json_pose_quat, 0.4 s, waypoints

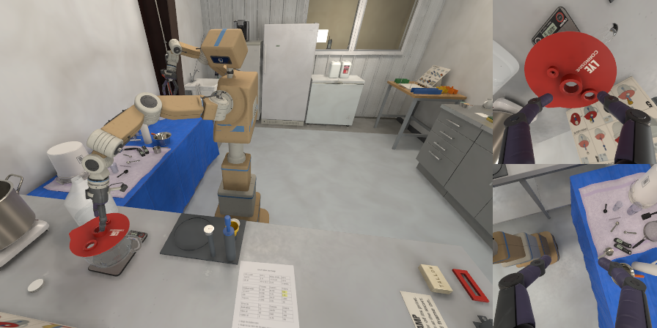R 493 -186 427, 12 37 -92, 95 -32 0, 75, tips 0 -46 146, 0 45 147. L 370 746 225, 21 25 -94, -77 64 0, 70, tips 0 44 146, 0 -43 146. Base. Camera -238 1173 807, 12 -82 -56, -99 -14 -1
{"right": {"position": [0.493, -0.186, 0.427], "rotation": [0.116, -0.798, -0.570, -0.161], "gripper": 0.075, "thumb": [0.000, -0.046, 0.146], "index": [0.000, 0.045, 0.147]}, "left": {"position": [0.370, 0.746, 0.225], "rotation": [0.150, -0.418, 0.893, 0.070], "gripper": 0.070, "thumb": [0.000, 0.044, 0.146], "index": [0.000, -0.043, 0.146]}, "base": [0.000, 0.000, 0.000]}

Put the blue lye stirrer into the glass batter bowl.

{"right": {"gripper": 0.074}, "left": {"position": [0.287, 0.732, 0.259], "rotation": [0.110, -0.541, 0.828, 0.099]}}
